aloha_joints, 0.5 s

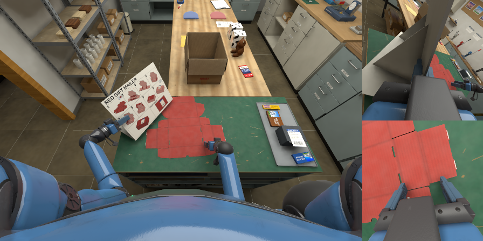R joints -2 -16 107 0 -62 2, 444 -201 18, 49 2 -87, 0 -100 -2, 89. L joints 39 2 92 76 -77 -53, 540 318 173, 78 -59 -23, -43 -76 49, 7. Torso joints 838. Base. Head 0 58. Camera 99 3 849, 53 0 -85, 0 -100 0
[0.678, 0.034, 1.603, 1.318, -1.347, -0.923, 0.08, -0.034, -0.279, 1.870, 0.005, -1.075, 0.038, 0.94, 0.838, 0.000, 0.000, 0.000, 0.000, 1.013]

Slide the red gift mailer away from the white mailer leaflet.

[0.674, 0.031, 1.572, 1.338, -1.333, -0.962, 0.00, 0.317, -0.318, 1.894, 0.163, -1.137, -0.357, 0.96, 0.838, 0.000, 0.000, 0.000, 0.001, 1.013]
